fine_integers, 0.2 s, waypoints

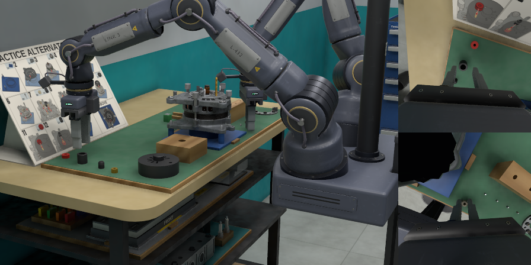R 340 -116 28, 0 0 -100, 57 -82 0, 14. L 590 348 67, 0 0 -100, 20 -98 0, 38. Base. Camera -387 1596 547, 44 -85 -28, -89 -46 1
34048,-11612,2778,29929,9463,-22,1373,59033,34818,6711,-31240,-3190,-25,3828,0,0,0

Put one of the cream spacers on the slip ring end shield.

34066,-11530,5710,29934,9471,23,7,59040,34824,6707,-31238,-3190,-26,3828,2,5,2
